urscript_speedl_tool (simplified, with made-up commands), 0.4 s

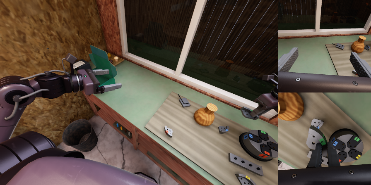R 534 431 262, -1 100 -1, 100 1 10, 11. L -118 302 360, 78 31 54, 58 -4 -81, 110. Base. Camera 639, 0 74 68, 100 0 0

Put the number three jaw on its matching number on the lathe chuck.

right: speedl(in_tool([-0.122, 0.208, 0.084, -0.01, -0.01, -0.97]), a=5)
right: rq_move(255)
left: speedl(in_tool([0.000, 0.000, 0.001, 0.00, 0.00, 0.00]), a=5)
left: rq_move(0)
set_base([0.000, 0.000, 0.000])
